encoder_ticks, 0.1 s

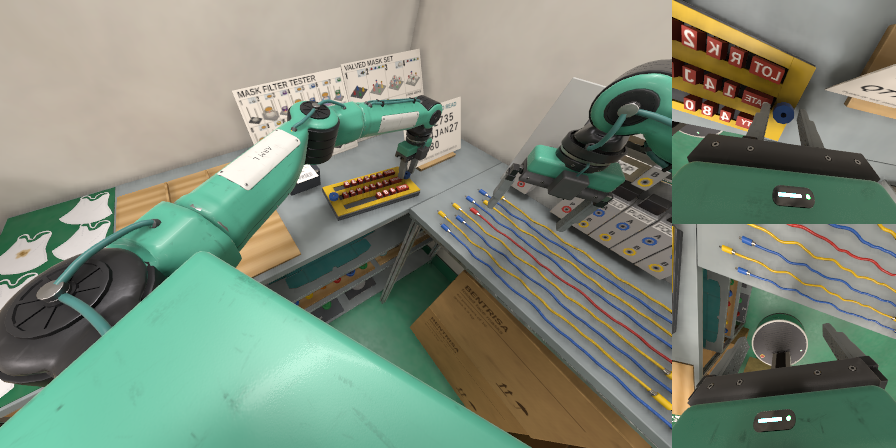R joints 98 37 -84 104 -81 99 -112, 560 -143 232, 0 0 -100, 0 -100 0, 110. L joints 89 9 -103 38 100 -81 93, 803 136 56, -1 0 -100, 90 -43 -1, 41. Torso joints 624. Base. Head 29 51. Camera 123 37 559, 55 31 -78, 49 -87 0
3160,2466,1097,3227,1121,3176,773,110,3058,2150,881,2478,3181,1121,3102,41,624,0,0,2048,2384,2627

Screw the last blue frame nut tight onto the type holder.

3160,2466,1096,3227,1121,3176,773,110,3056,2150,887,2478,3177,1120,3267,41,624,0,0,2048,2383,2627
